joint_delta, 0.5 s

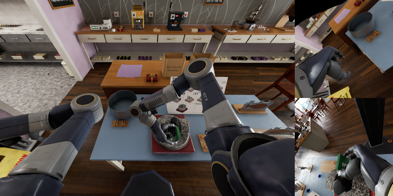R joints 9 94 -125 91 122 -106 -59, 285 -203 193, -4 -92 -39, -91 19 -37, 34, tips 15 14 124, 15 81 125, 6 45 63, -10 43 55, -22 42 51. L joints -8 80 83 110 -47 -116 -109, 402 383 236, 0 0 -100, -94 34 0, 32, tips 15 -15 124, 15 -79 125, 6 -44 74, -10 -40 66, -22 -39 59. Torso joints 625. Base. Camera 112 -16 686, 67 -15 -73, -21 -98 0

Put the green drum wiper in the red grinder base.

R498462492465491498470485t501522496i502477496m500500500r500499500l501500500 L500500500500500500500501t500500500i500500500m500500500r500500501l500500500 B500500500
